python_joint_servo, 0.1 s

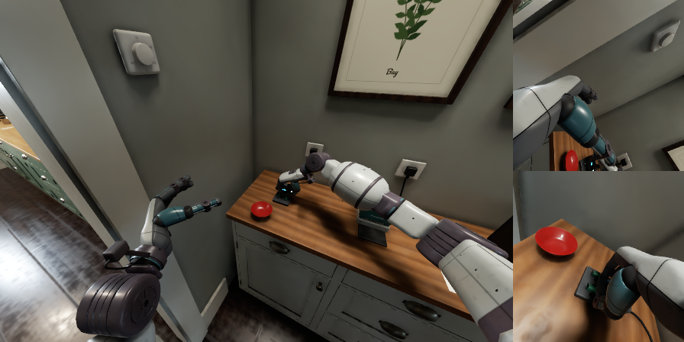R joints 63 52 -37 85 78 -63 -27, 782 -378 30, 0 0 -100, 74 67 1, 0, tips 24 50 132, 28 64 135, 9 54 87. L joints 21 0 -12 143 15 -51 85, 584 10 311, 49 -87 8, -87 -49 4, 119, tips 21 13 152, 30 -130 154, 6 -130 154. Torso joints 491. Camera 193 -27 607, 80 -26 -54, -31 -95 0
right.servo_j([1.096, 0.916, -0.654, 1.490, 1.357, -1.102, -0.468])
right.gripper.move(0.000)
right.move_thumb(0.024, 0.050, 0.132)
right.move_index(0.028, 0.064, 0.135)
right.move_middle(0.009, 0.054, 0.087)
left.servo_j([0.362, -0.008, -0.206, 2.499, 0.263, -0.892, 1.477])
left.gripper.move(0.119)
left.move_thumb(0.021, 0.013, 0.152)
left.move_index(0.030, -0.130, 0.154)
left.move_middle(0.006, -0.130, 0.154)
torso.move(0.491)

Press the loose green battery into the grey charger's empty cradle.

right.servo_j([1.089, 0.909, -0.656, 1.478, 1.354, -1.092, -0.479])
right.move_thumb(0.025, 0.059, 0.128)
right.move_index(0.030, 0.053, 0.129)
right.move_middle(0.009, 0.054, 0.084)
left.servo_j([0.366, -0.010, -0.207, 2.495, 0.262, -0.894, 1.477])
